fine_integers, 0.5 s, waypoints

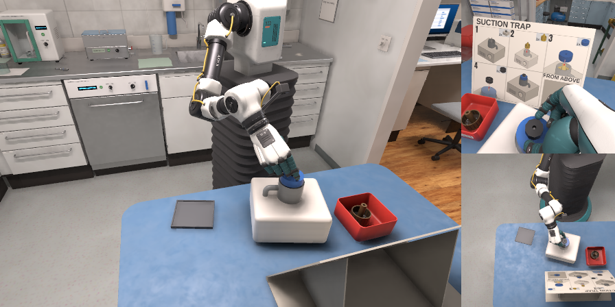R 575 -333 191, 22 50 -84, 92 -39 0, 22, tips 15 21 124, 15 72 126, 6 44 74, -10 40 66, -21 39 59. Base. Camera 969 -798 623, -69 47 -55, 55 83 2
57522,-33272,19062,-22909,-15106,-6806,2178,1473,2129,12415,1507,7234,12554,629,4379,7389,-981,4044,6587,-2147,3913,5915,0,0,0

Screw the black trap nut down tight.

57578,-33550,18862,-22912,-15080,-6806,1223,1478,2979,12415,1507,6634,12554,625,4369,7423,-987,4033,6507,-2095,3870,5831,2,0,0
